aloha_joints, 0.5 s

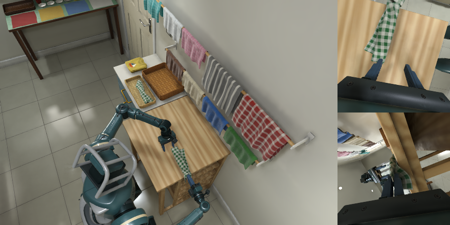R joints 25 19 -18 72 114 -76 13, 498 -71 24, 5 100 0, -20 1 -98, 5. L joints 86 46 -84 102 96 -81 -36, 466 151 95, 1 -26 -97, -100 1 -1, 60. Torso joints 298. Base. Camera 76 -468 1510, 30 50 -81, 88 -48 3
[1.493, 0.811, -1.462, 1.782, 1.671, -1.411, -0.621, 0.54, 0.431, 0.336, -0.319, 1.265, 1.990, -1.335, 0.234, 0.05, 0.298, 0.000, 0.000, 0.000]

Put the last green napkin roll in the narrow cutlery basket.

[1.493, 0.811, -1.462, 1.782, 1.671, -1.411, -0.621, 0.54, 0.454, 0.351, -0.356, 1.248, 2.018, -1.319, 0.584, 0.04, 0.298, 0.000, 0.000, 0.000]
